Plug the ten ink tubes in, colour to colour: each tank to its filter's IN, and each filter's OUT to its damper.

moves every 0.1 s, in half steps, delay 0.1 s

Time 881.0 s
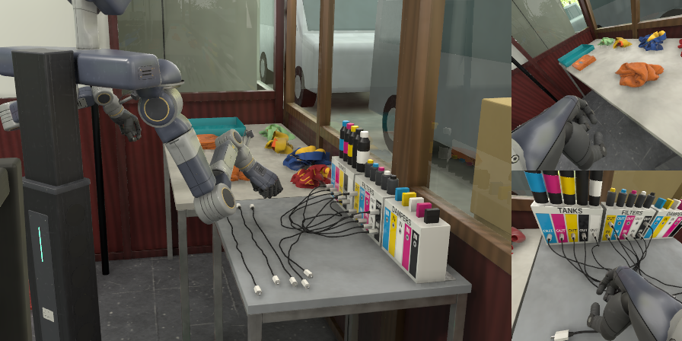C516 R509657720504589545594512469007t517532606i518563608m506543574r490540566l479539559e474634632 L393626783526597496483500401007t518469606i518437608m507456574r490460566l479460559e299595745

R457536523490450487500
R474528515491460489500
R489520507495472493500
R496516501497484496500
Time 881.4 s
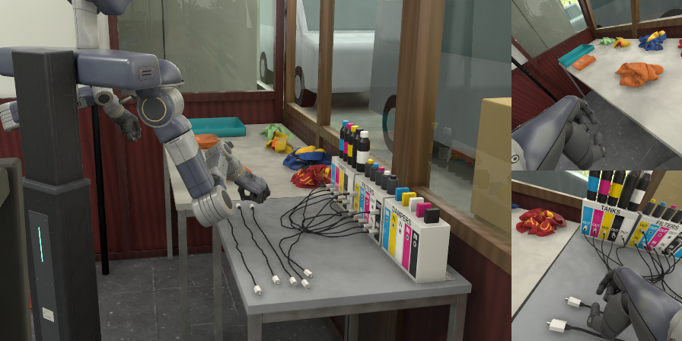C516 R501664725499592539600502500007t517532606i518563608m506543574r490540566l479539559e472635627 L393626783526597496483500401007t518469606i518437608m507456574r490460566l479460559e299595745

R500512500498492498500
hold
hold
hold
R496516518502500502500
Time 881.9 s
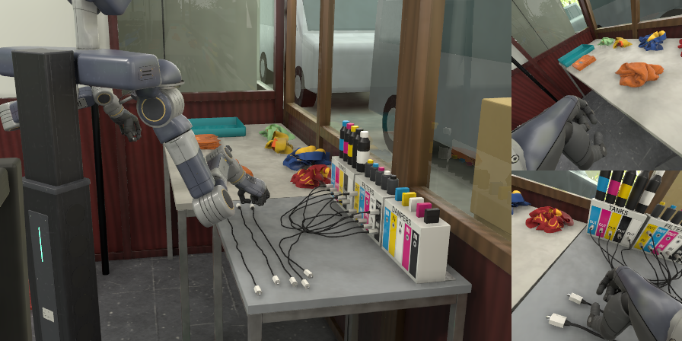C516 R500667725497593537600500508007t517532606i518563608m506543574r490540566l479539559e473634626 L393626783526597496483500401007t518469606i518437608m507456574r490460566l479460559e299595745

R496530534
R497534526e505500523
R499528510t500503500i500496500e503500508
R500522500t500504500i500495500
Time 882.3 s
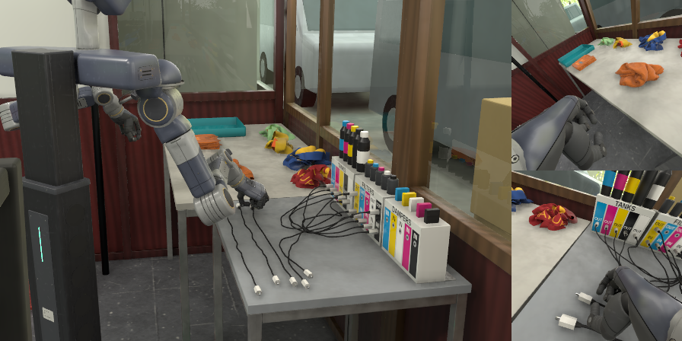C516 R500672730496593537600501508007t517532606i518563608m506543574r490540566l479539559e473634630 L393626783526597496483500401007t518469606i518437608m507456574r490460566l479460559e299595745

R498516498i501495500
R500508498t500503500i501495500
Ri501495500
R500502498i500495500
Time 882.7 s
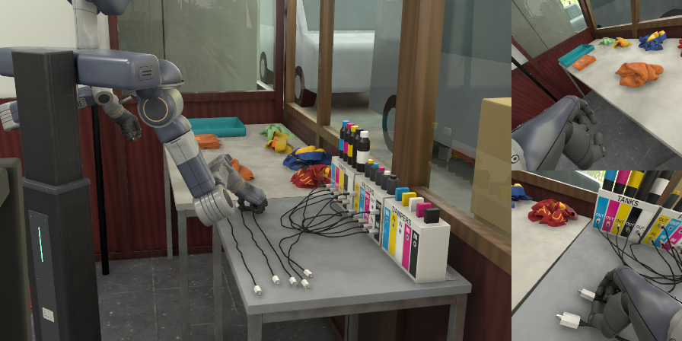C516 R500676731497593538600500508000t517535606i519558608m506543574r490540566l479539559e473635630 L393626783526597496483500401007t518469606i518437608m507456574r490460566l479460559e299595745

Rt501502498i501495497
Rt502513492i503486491m500500497r500500498l500500498
Rt503522485i505479484r500500497
Rt503522485i505480484m500500497l501500497
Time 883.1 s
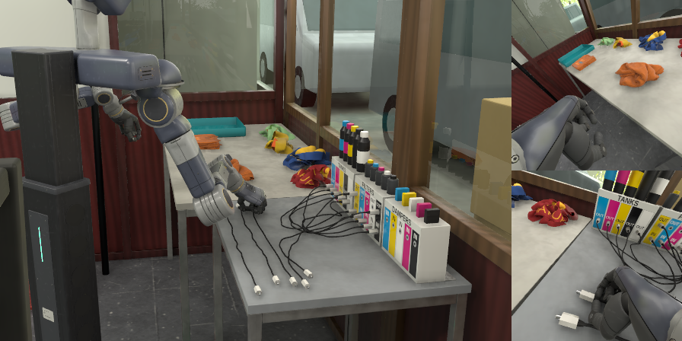C516 R500676731497593538600500508000t518537605i519554607m506543574r490540566l479539559e473635630 L393626783526597496483500401007t518469606i518437608m507456574r490460566l479460559e299595745

Rt502518489i504484489m500500497r500500497l501501497
R500496498t502514492i503487492m500500497r500500497
R504480497500502500500t501511495i502490495m500500497r500500497l500500498
R511460495500506500500i502489494m500500497r500500497l500500498
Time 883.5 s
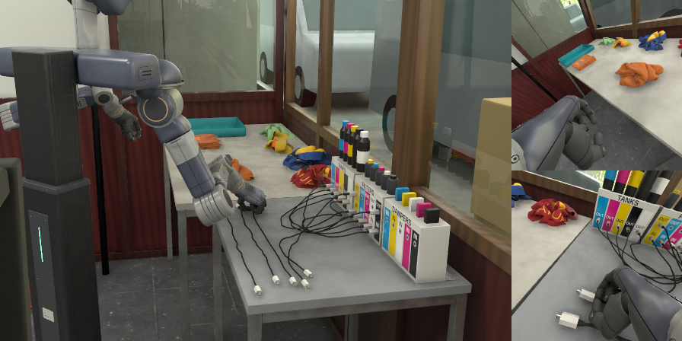C516 R500676731496593538600501508000t518538605i519553607m506544569r490540562l479540555e473635630 L393626783526597496483500401007t518469606i518437608m507456574r490460566l479460559e299595745

R522440485502520502500m500500497l500500498e515492512
R536424470502538502500m500500497r500501497l500501498e518492518
R553422450501550504500e516492518
R567428432503554504500t502515492i502486491m500501498l500501498e517492510
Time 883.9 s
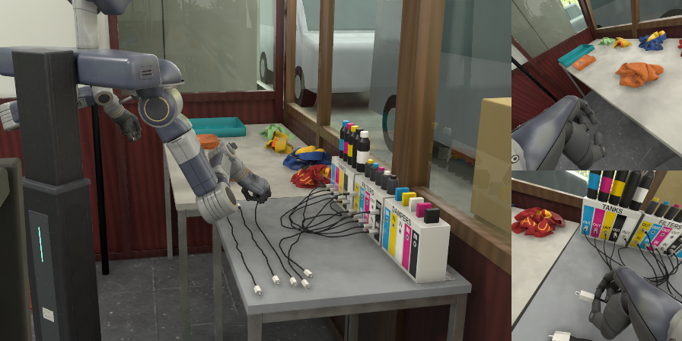C516 R505664727501592538600502492000t517537606i520553608m506544566r490540559l479540553e475634632 L393626783526597496483500401007t518469606i518437608m507456574r490460566l479460559e299595745

R577440419503554504500t503517490i503484489m500501498r499501499e516492500
R582452412501554504500t503520488i504482487l500501499e515490494
R583466408501552504500t503522485i504480484m500501499r500501499e513490490
R585476406502548502500t504524483i505478482r500501499e512490485
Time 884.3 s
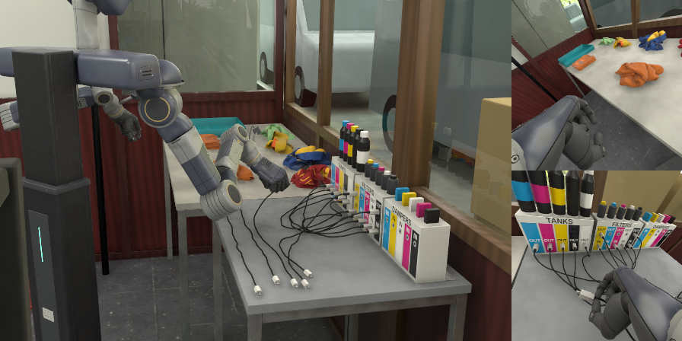C516 R521651711514592537588506454000t517538606i519553607m506545563r490541557l478541551e478632633 L393626783526597496483500401007t518469606i518437608m507456574r490460566l479460559e299595745

R585484406502548502500i505479483e514488486
R587490406501548504500t503519488i504482487m500500499r500501499l500501499e520486488
R589498407501548504500t503515491i503485490m500500498r500501498e523484493
R590502411502550502500t502512493i502488493m500500499e528478500
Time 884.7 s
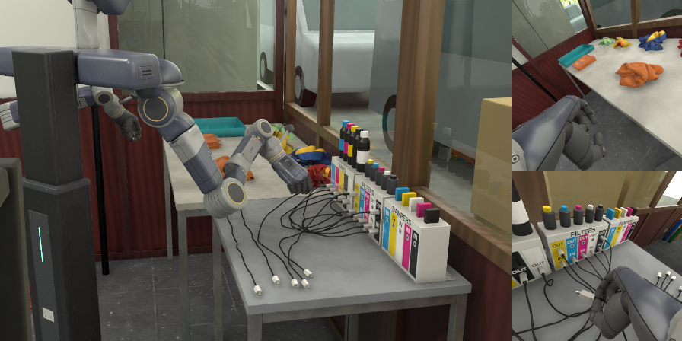C516 R541647690524592532565509425000t517538606i519552607m506545563r490542556l478542551e481629629 L393626783526597496483500401007t518469606i518437608m507456574r490460566l479460559e299595745

R592508415499556504500t502513493i503487492r500501500e535472509
R591514423501558504500t502516490i503485489m500500501e544466520
R578516444502552502500t503519488i504482487e543466526
R561516464502544502500t504521486i505481485l500499501e538466531
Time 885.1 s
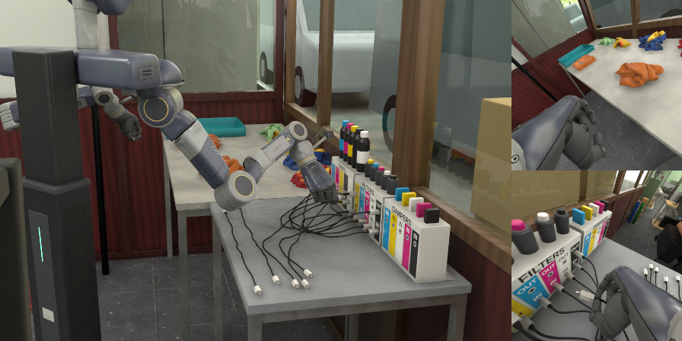C516 R561649672532592521529512405000t517538606i519553608m506545562r490543555l478543550e489624631 L393626783526597496483500401007t518469606i518437608m507456574r490460566l479460559e299595745

R543514479500530502500t504523484i505479483
R528510489500514500500t505525482i506477481
R514506498t504524483i505478482
R506502499t503520487i504481486m500500499r499500499l501501499
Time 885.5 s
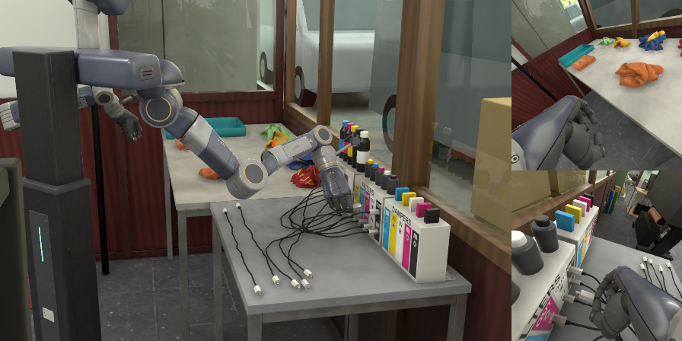C516 R572653666534593514506513401000t517538606i519552608m506545562r490544556l478542551e495618636 L393626783525597496483500401007t518469606i518437608m507456574r490460566l479460559e299595745

R502500500500500500500t503516491i503485490r499501498l500501499
Rt502512493i502488492r500500499
hold
Rm500500501r500500501
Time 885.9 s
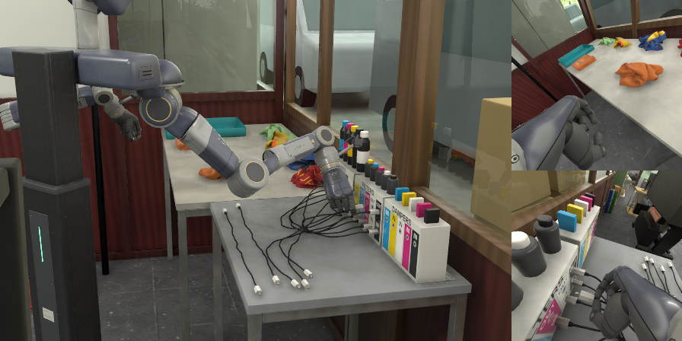C516 R573653666534593514506513401000t517538606i519552608m506545561r490544554l477543550e496617637 L393626783525597496483500401007t518469606i518437608m507456574r490460566l479460559e299595745

hold
Rr500500501l501499501
R506500499499502504500
R520500501498508514500
